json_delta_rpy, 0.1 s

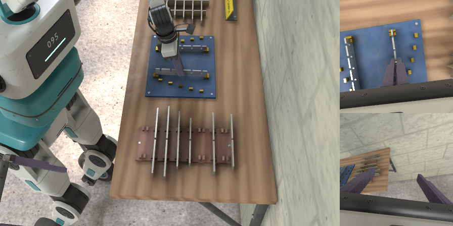R 360 -360 1076, 72 42 -55, 24 -89 -38, 128. L 394 319 860, 24 9 -97, 35 -94 0, 5. Base. Camera 781 -628 1921, -26 56 -79, 92 40 -2

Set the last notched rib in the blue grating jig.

{"left": {"position": {"x": 0.0, "y": -0.3, "z": -2.3}, "rotation": {"roll": 0.1, "pitch": -0.3, "yaw": 0.0}, "grip": 0.00}}
